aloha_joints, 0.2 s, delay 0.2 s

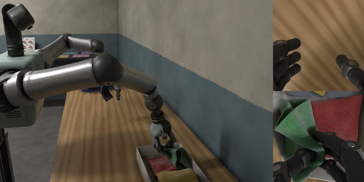R joints 108 22 -125 85 -56 6 -25, 656 -153 100, 26 0 -97, -97 0 -26, 6, tips 0 -12 145, 23 0 146, 0 12 146, -23 -1 145. L joints 127 65 -119 126 -78 3 -77, 474 325 199, 24 0 -97, 68 -71 17, 55, tips 0 37 145, 23 -35 146, 0 -36 146, -23 -36 147. Torso joints 707. Base. Camera 341 -1110 674, 18 94 -29, 98 -19 0
[2.216, 1.142, -2.069, 2.206, -1.369, 0.057, -1.336, 0.44, 0.000, 0.037, 0.145, 0.023, -0.035, 0.146, 0.000, -0.036, 0.146, -0.023, -0.036, 0.147, 1.892, 0.378, -2.189, 1.491, -0.980, 0.102, -0.441, 0.05, 0.000, -0.012, 0.145, 0.023, 0.000, 0.146, 0.000, 0.012, 0.146, -0.023, -0.001, 0.145, 0.707, 0.000, 0.000, 0.000]

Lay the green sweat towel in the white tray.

[2.216, 1.142, -2.069, 2.206, -1.369, 0.057, -1.337, 0.44, 0.000, 0.038, 0.145, 0.023, -0.036, 0.146, 0.000, -0.036, 0.147, -0.023, -0.036, 0.147, 1.879, 0.392, -2.213, 1.550, -0.952, 0.077, -0.403, 0.00, 0.000, 0.004, 0.137, 0.023, -0.007, 0.142, 0.000, 0.003, 0.143, -0.023, -0.004, 0.142, 0.707, 0.000, 0.000, 0.000]
